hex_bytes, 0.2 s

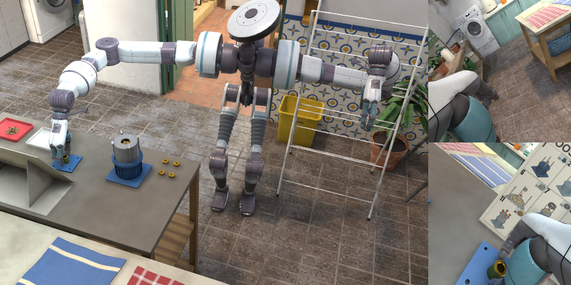R -600 1216 1380, 0 100 0, -16 0 -99, 23, tips 22 28 153, 22 88 155, 8 54 93. L 661 995 1447, 0 100 0, 17 0 98, 119, tips 21 14 152, 30 -130 154, 6 -130 154. Base. Camera 1253, 2 63 78, 100 -4 0

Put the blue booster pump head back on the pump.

800800800800800800DC37F58388028047B77FF800800800800800800800800800000800800800800800800800800800800800800
